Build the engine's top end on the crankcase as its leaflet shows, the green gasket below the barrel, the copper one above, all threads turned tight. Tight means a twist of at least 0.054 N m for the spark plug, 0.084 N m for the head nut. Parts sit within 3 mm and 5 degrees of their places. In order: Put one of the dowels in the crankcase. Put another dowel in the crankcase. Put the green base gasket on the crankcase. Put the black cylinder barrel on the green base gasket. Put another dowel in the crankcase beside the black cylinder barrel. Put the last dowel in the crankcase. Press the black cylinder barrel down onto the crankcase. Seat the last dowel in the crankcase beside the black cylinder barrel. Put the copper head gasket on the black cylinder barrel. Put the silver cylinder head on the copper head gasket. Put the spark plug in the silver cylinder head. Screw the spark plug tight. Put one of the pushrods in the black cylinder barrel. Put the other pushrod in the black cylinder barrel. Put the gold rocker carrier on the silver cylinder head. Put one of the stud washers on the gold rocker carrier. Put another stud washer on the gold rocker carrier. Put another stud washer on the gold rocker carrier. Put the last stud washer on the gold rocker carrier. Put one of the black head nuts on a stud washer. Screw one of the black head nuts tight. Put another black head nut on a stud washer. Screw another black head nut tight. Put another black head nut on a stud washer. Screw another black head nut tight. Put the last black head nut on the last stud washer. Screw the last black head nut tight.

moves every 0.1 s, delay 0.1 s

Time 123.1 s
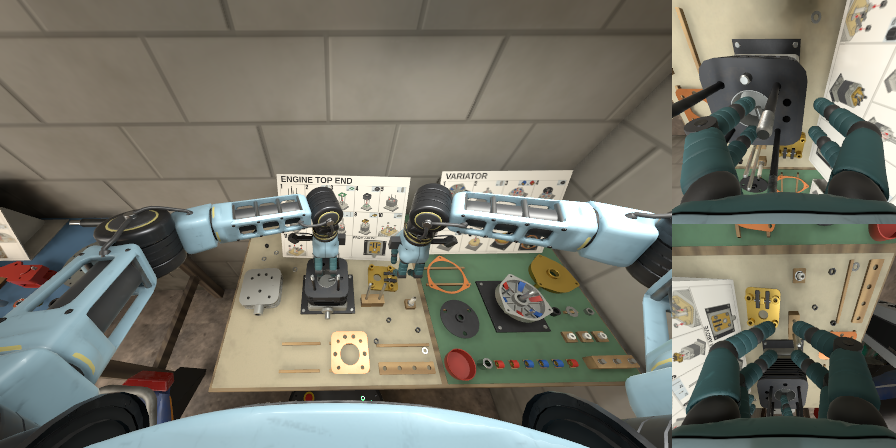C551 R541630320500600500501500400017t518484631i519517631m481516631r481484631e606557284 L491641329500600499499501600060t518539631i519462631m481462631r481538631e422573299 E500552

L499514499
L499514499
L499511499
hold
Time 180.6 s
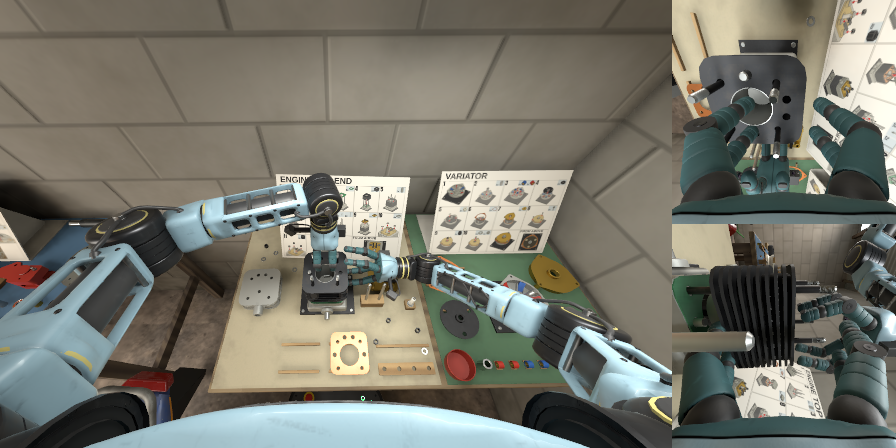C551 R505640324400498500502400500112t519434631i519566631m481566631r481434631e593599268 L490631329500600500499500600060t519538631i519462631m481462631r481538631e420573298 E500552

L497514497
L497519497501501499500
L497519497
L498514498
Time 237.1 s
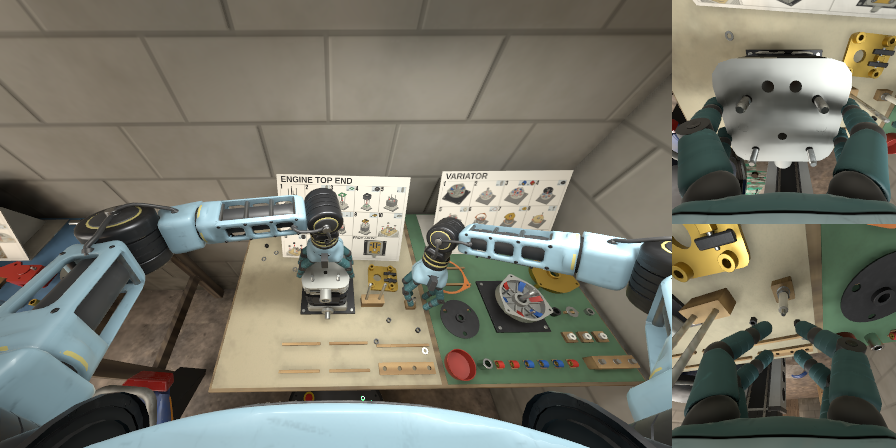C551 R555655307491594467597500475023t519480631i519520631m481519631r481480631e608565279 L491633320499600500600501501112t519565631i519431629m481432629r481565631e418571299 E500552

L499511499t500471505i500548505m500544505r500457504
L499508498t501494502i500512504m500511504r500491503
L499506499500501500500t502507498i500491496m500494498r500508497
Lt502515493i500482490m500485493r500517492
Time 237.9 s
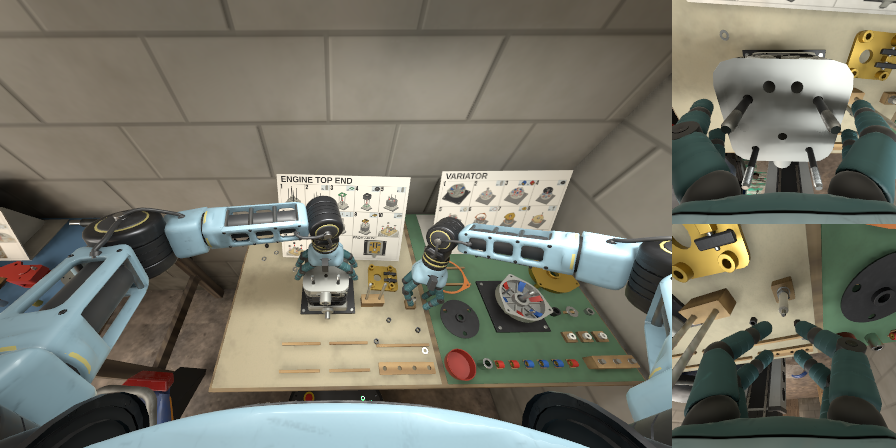C551 R555655307491594467597500475023t519480631i519520631m481519631r481480631e608565279 L491638320499600499600501501112t519577624i519421623m481423625r481576625e419573298 E500552

Li500502501m500501500
hold
hold
hold
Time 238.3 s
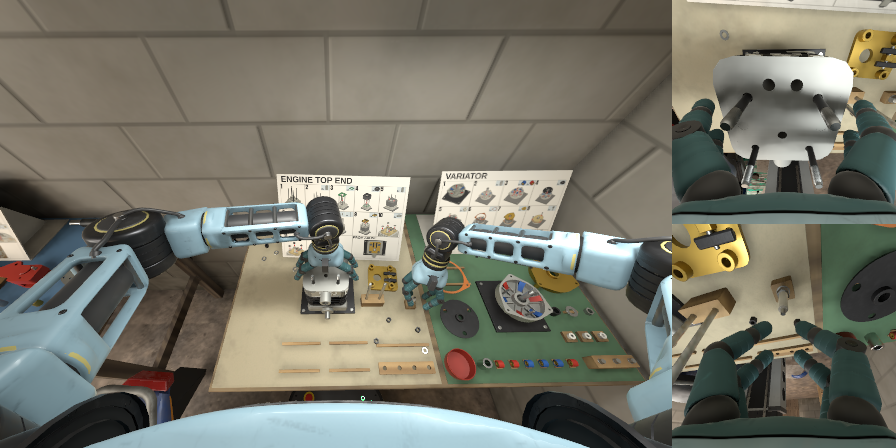C551 R555655307491594467597500475023t519480631i519520631m481519631r481480631e608565279 L491638320499600500600501501112t519577624i519423624m481423624r481577625e419573299 E500552

hold
R499505499
R499510499
R499515500
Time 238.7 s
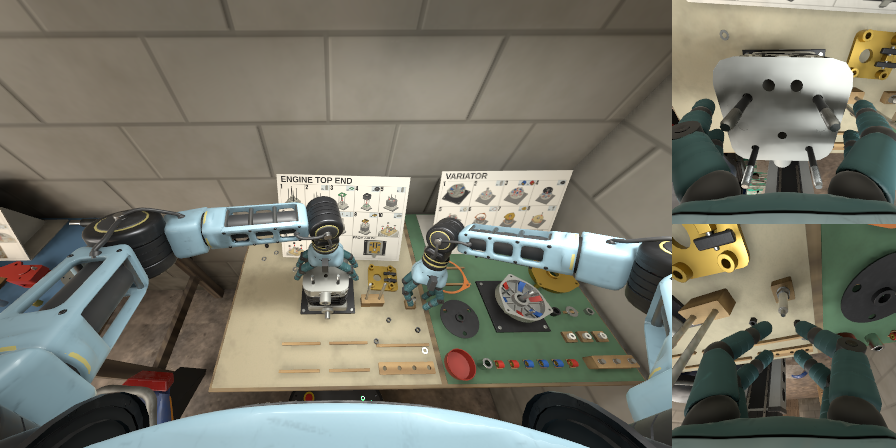C551 R555656307491594467597500475023t519480631i519520631m481519631r481480631e608565279 L491638320499600500600501501112t519577624i519423624m481423624r481577625e419573298 E500552

R499516500
R499516500500500500500
R499514499
R499509499
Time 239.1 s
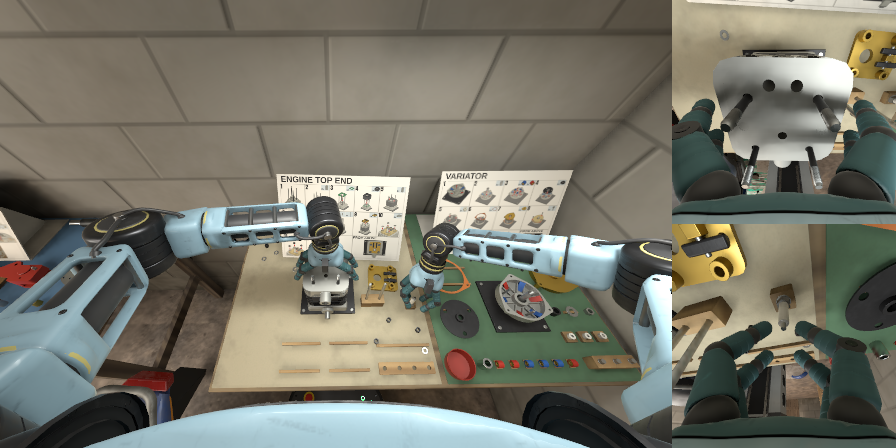C551 R555661307491594466597500475023t519480631i519520631m481519631r481480631e606568281 L491638320499600500600501501112t519577624i519423624m481423624r481577625e419573298 E500552

hold
hold
Rt500504500i500496500m500496500r500504500
hold
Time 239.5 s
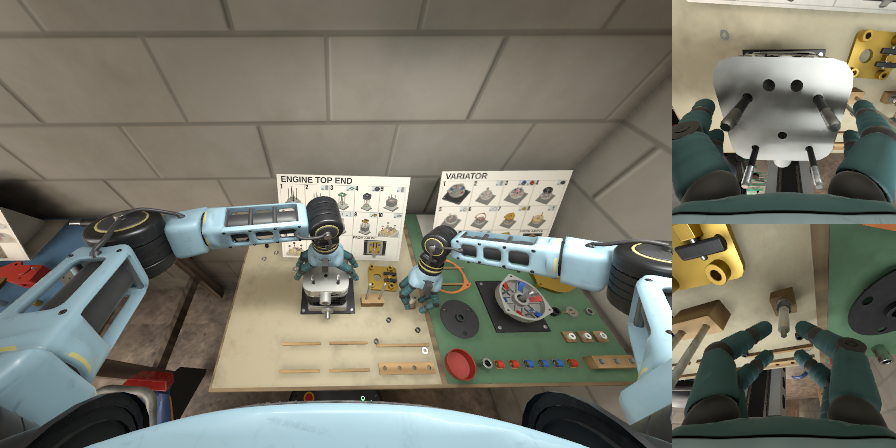C551 R555663307491594467597500475023t519480631i519520631m481519631r481480631e606569281 L491638320499600500600501501112t519577624i519423624m481423624r481577625e419573298 E500552

Rt500504500m500496500r500504500
Rt500504500i500496500m500496500r500504500
Rt500504500i500496500m500496500r500504500
Rt500504500i500496500m500496500r500504500
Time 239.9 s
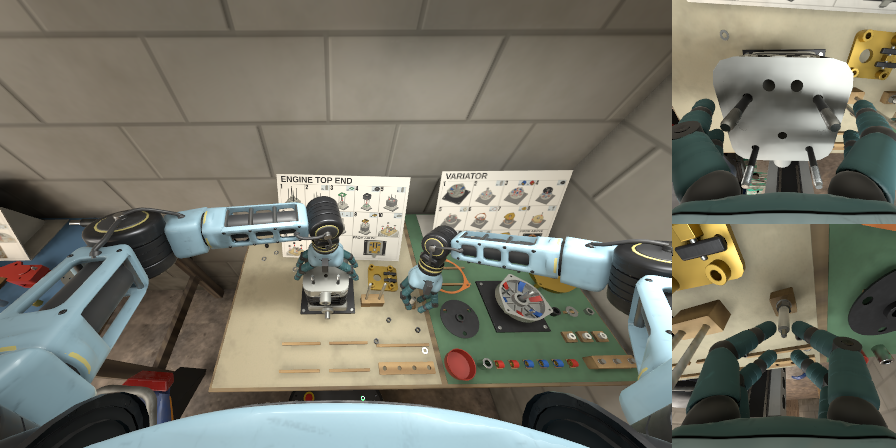C551 R555663307491594467597500475014t519485631i519515631m481515631r481484631e606569281 L491638320499600500600501501112t519577624i519423624m481423624r481577625e419573298 E500552

Rt500504500i500496500m500496500r500504500
Rt500499500i500501500r500504500
Rt500504499i500493498m500494498r500506498
Rt500509496i500485493m500487494r500512494
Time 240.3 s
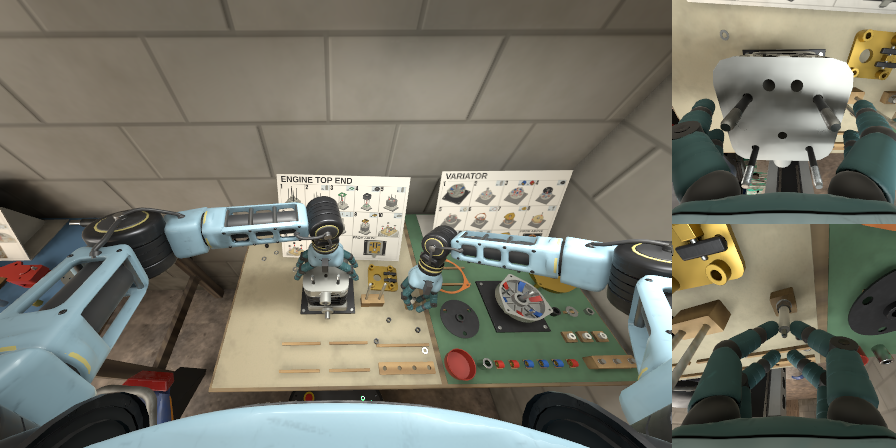C551 R555663307491594467597500475011t519487631i519514631m481511631r481489631e606569281 L491638320499600500600501501112t519577624i519423624m481423624r481577625e419573298 E500552

Rt500514494i500479490m500482491r500517491
hold
Rt500513494i500480491m500486493r500514493
hold
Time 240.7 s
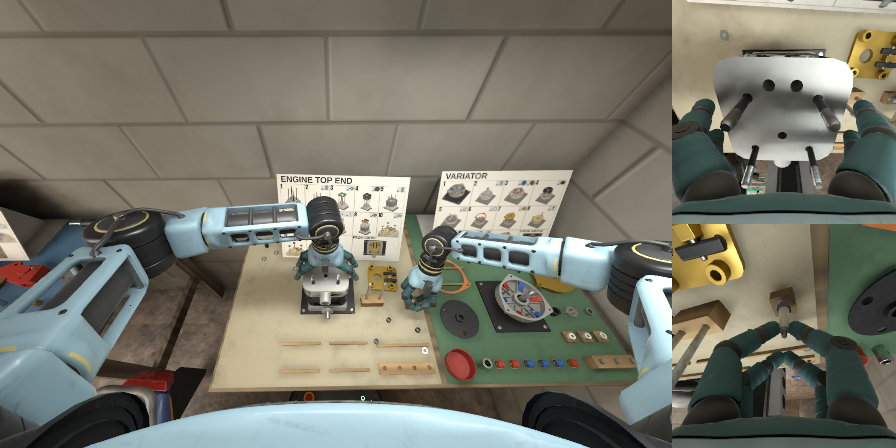C551 R555663307491594467597500475007t519489630i519512630m481505628r481494628e606569281 L491638320499600500600501501112t519577624i519423624m481423624r481577625e419573298 E500552

hold
Ri500480490
hold
R499499499
R498499499
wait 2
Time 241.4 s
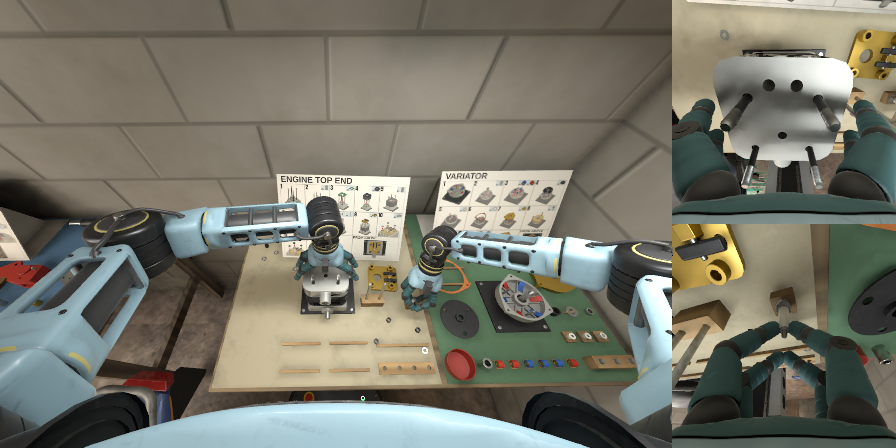C551 R555663307491594467597500475007t519489630i519512631m481505628r481494628e605569281 L491638320499600500600501501112t519577624i519423624m481423624r481577625e419573298 E500552

hold
R499488499 L499491499
R499476499 L499482499
R497462499500499500500 L498472499
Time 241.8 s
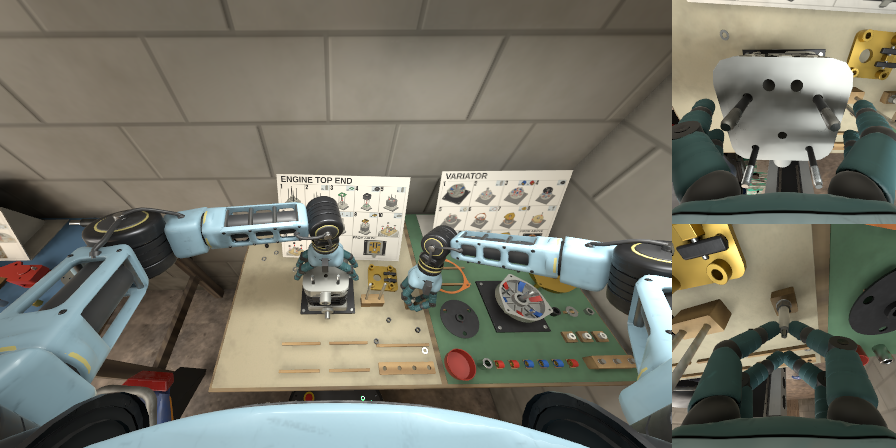C551 R555663307491594467597500475007t519489630i519512631m481505628r481494628e606569281 L491637320499600500600501501112t519577624i519423624m481423624r481577625e419573298 E500552

R493452499500498500500 L494467499
R484442500499496500500 L481463498
R475434501499494500500 L465462498
R468428501499493499500e492477514 L447470498
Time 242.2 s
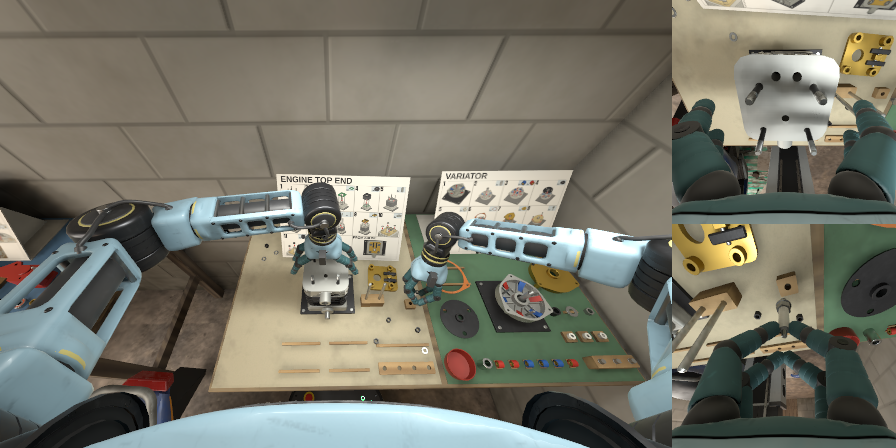C551 R553648308492594467597501477007t519489630i519512631m481505629r481494628e608563279 L489627320499600500600501501112t519577624i519423624m481423624r481577625e416569299 E500552

R464426501499492499500e489475517 L434481498
R460427501499491500500e481474523 L427491497
R456431502499489500500 L425497496
R447441503499487500500 L425500496
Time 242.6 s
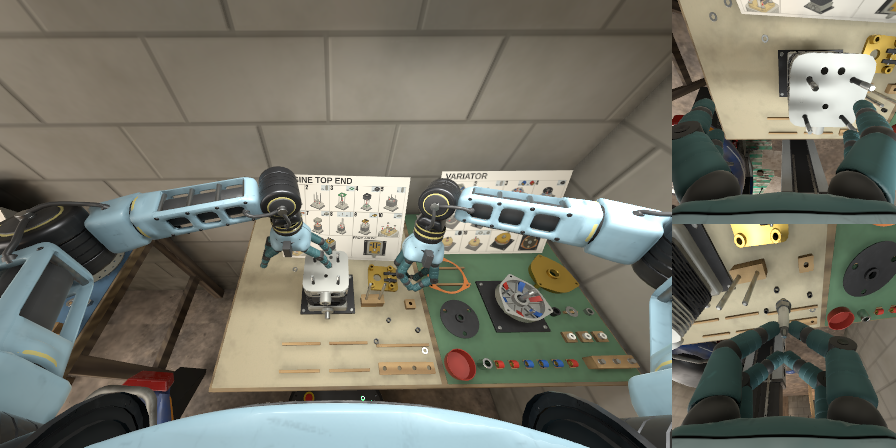C551 R542625309495594467599500485007t519489630i519512631m481505629r481494628e606555284 L471620320500600500600500501112t519577624i519423624m481423624r481577625e400564292 E500552

R437453503500485500500 L426505496499500500500
R427469504500483500500 L434514497
R421483504500481500500 L445523497
R418493504500481500500 L460526497
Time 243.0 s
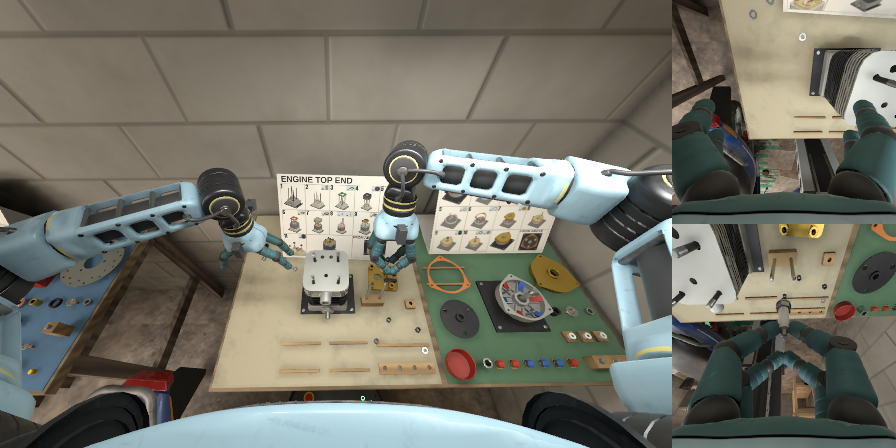C551 R524608310501594466600500501007t519489630i519512631m481505629r481494628e592549296 L447621319500600500600500500112t519577624i519423624m481423624r481577625e384561276 E500552

R421500504500481500500 L473523498
R436515503500485501500 L485515498
R455529501501489501500
R476536500
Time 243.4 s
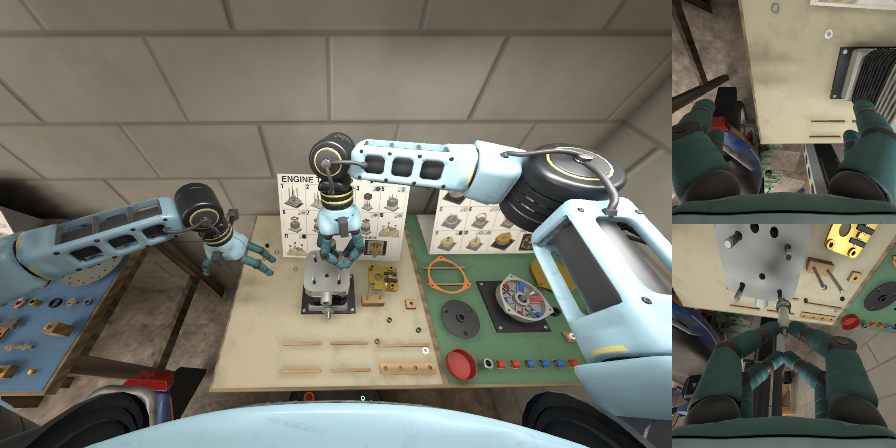C551 R499607312509594466598499522007t519489630i519512631m481505629r481494628e566550305 L437629319500600499600500500112t519577624i519423624m481423624r481577625e380562269 E500552

R491533499
R498523499
hold
hold
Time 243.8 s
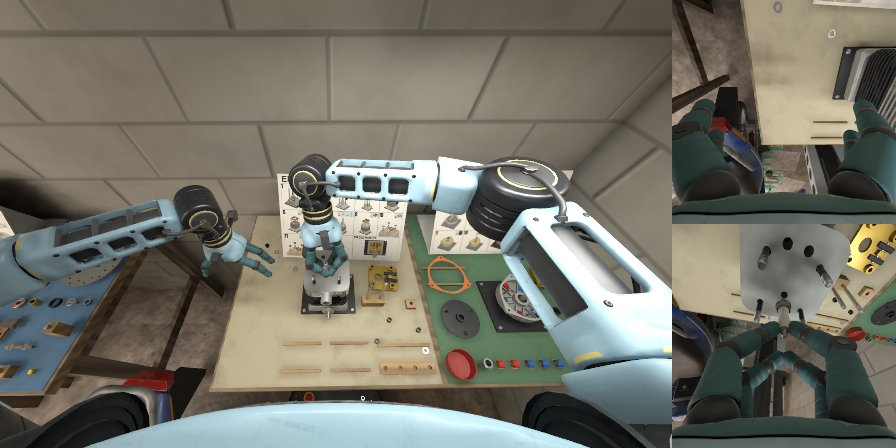C551 R493618312510594467596499527007t519489630i519512631m481505629r481494628e559555305 L436629318500600499600500500112t519577624i519423624m481423624r481577625e380562269 E500552

R501501499
hold
hold
hold
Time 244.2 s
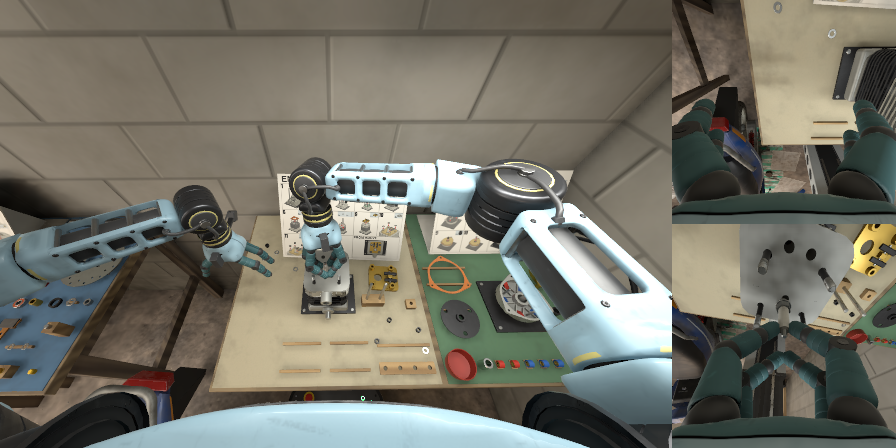C551 R492619313510594467596499527007t519489630i519512631m481505629r481494628e559556305 L436629318500600499600500501112t519577624i519423624m481423624r481577625e380562269 E500552

hold
hold
R502500498 L503499499
hold
hold
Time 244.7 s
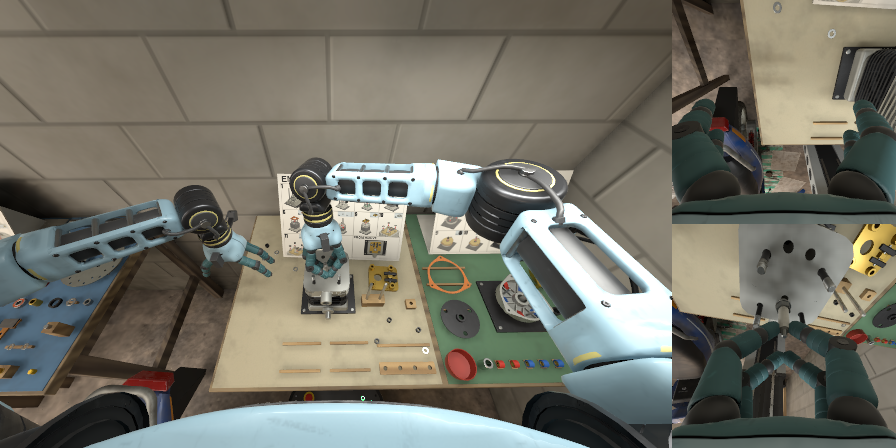C551 R493619312510594467596500527007t519489630i519512631m481505629r481494628e559556305 L436629318500600499600500501112t519577624i519423624m481423624r481577625e380562269 E500552

hold
R502499499
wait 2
R501500499499500499500
R501502500499500497500
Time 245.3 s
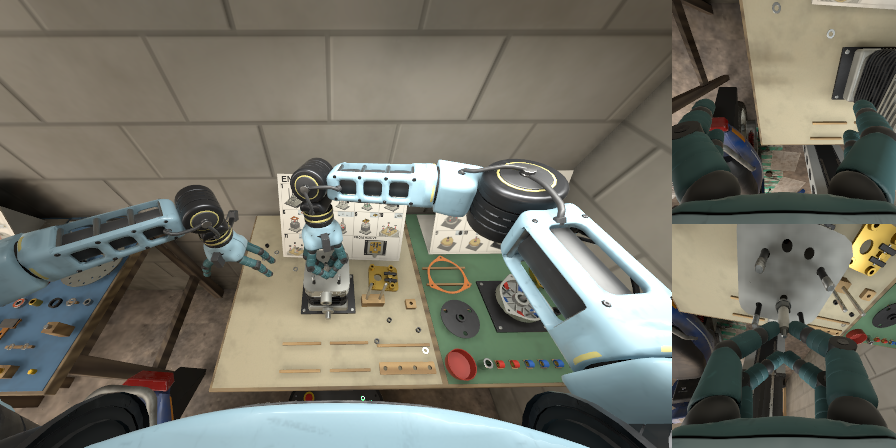C551 R493619312510594467596499527007t519489630i519512631m481505629r481494628e559556305 L436629319500600499600500501112t519577624i519423624m481423624r481577625e380562269 E500552

R501503499
R500504499
R501505499
R501506499
